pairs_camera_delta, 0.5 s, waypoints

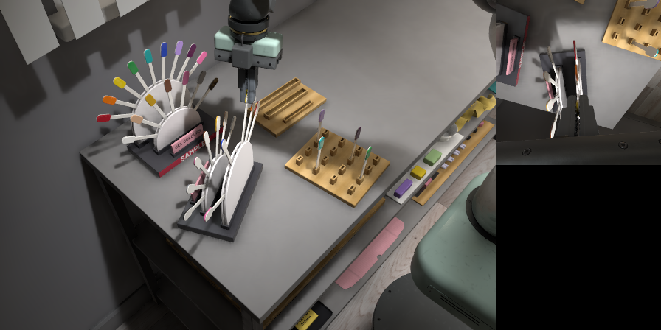R 0 -131 866, -1 77 64, 95 20 -23, 3. Camera 793, -4 -65 -76

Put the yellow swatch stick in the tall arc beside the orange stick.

position x=-1 y=+13 z=+5 grip=-3
